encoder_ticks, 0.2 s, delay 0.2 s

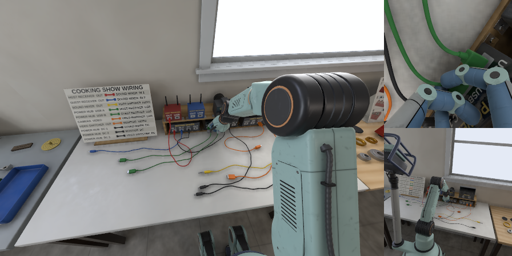R joints 4 25 98 13 23 -14, 583 -25 26, 39 5 -92, 92 -2 39, 16, tips 0 28 101, 8 -6 127, -8 -6 127. Torso joints 164. Base. Head -8 45. Camera 59 199 596, 70 -10 -71, -14 -99 0
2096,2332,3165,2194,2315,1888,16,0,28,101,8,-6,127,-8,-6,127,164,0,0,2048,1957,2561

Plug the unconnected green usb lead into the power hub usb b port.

2096,2332,3165,2194,2313,1890,1,0,27,99,0,0,126,-3,-2,126,164,0,0,2048,1957,2562
